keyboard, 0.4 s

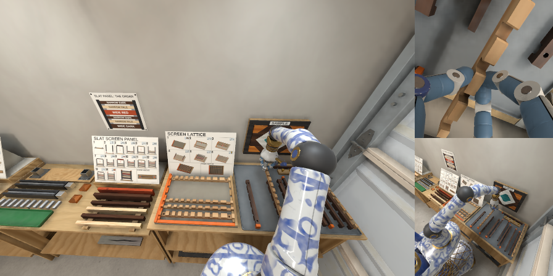R 341 633 555, 0 100 0, -100 0 5, 4, tips 0 -20 145, 5 2 147, -5 2 146. Base. Camera 748, 0 60 80, 100 0 0

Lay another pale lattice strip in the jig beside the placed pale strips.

> a68 s26 e20 j1 z20
